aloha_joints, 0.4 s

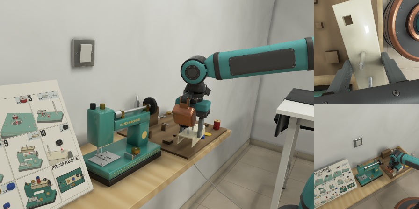R joints -18 -20 125 -6 76 -85, 432 94 76, 3 -10 -99, -97 -25 0, 54. Base. Camera -19 846 405, 61 -75 -27, -76 -65 7
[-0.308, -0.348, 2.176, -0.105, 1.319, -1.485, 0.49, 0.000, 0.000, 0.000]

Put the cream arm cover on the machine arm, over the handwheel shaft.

[-0.432, -0.341, 2.010, -0.101, 1.497, -1.305, 0.40, 0.000, 0.000, 0.000]
